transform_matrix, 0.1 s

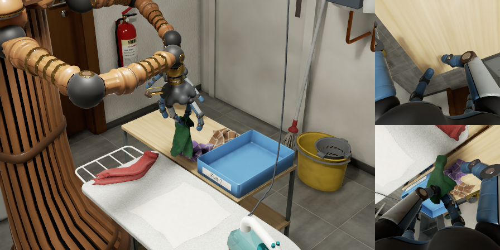R 615 16 1106, 4 13 -99, 28 95 14, 4, tips 0 -3 179, 80 0 179, 1 21 177, -80 0 179. L 417 412 979, 0 0 -100, -15 -99 0, 34, tips 0 27 179, 146 0 157, 0 -27 179, -146 0 158. Base. Camera 1269 -1575 2124, -32 80 -52, 93 36 -2
right matrix: -0.960 0.276 0.042 0.615 0.279 0.951 0.132 0.016 -0.004 0.139 -0.990 1.106; gripper: 0.004; thumb: 0.000 -0.003 0.179; index: 0.080 0.000 0.179; middle: 0.001 0.021 0.177; ring: -0.080 0.000 0.179
left matrix: 0.988 -0.153 -0.001 0.417 -0.153 -0.988 0.002 0.412 -0.001 -0.002 -1.000 0.979; gripper: 0.034; thumb: 0.000 0.027 0.179; index: 0.146 0.000 0.157; middle: 0.000 -0.027 0.179; ring: -0.146 0.000 0.158
base: 0.000 0.000 0.000

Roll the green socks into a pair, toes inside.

right matrix: -0.919 0.390 0.057 0.603 0.394 0.910 0.125 0.010 -0.003 0.138 -0.990 1.092; gripper: 0.000; thumb: 0.000 0.020 0.162; middle: 0.000 -0.009 0.157; ring: -0.079 0.000 0.179
left matrix: 0.988 -0.153 0.000 0.417 -0.153 -0.988 0.004 0.412 -0.001 -0.004 -1.000 0.979; ring: -0.146 0.000 0.157
